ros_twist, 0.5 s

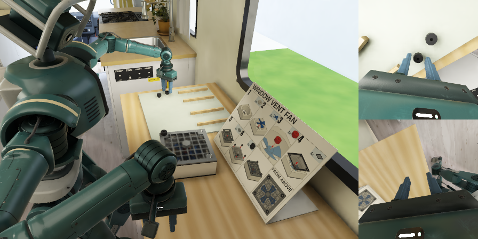R 294 -397 1028, 0 2 -100, -100 2 0, 43. L 426 521 896, 0 0 -100, -70 72 0, 36. Base. Camera 281 -722 1543, 14 81 -56, 99 -17 0

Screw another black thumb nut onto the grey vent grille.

right_twist: {linear: {x: 0.000, y: 0.000, z: 0.000}, angular: {x: 0.00, y: 0.00, z: 0.00}}
right_gripper: {position: 0.043}
left_twist: {linear: {x: 0.000, y: 0.000, z: -0.013}, angular: {x: 0.01, y: 0.00, z: 0.00}}
left_gripper: {position: 0.018}
cmd_vel: {linear: {x: 0.000, y: 0.000}, angular: {z: 0.000}}
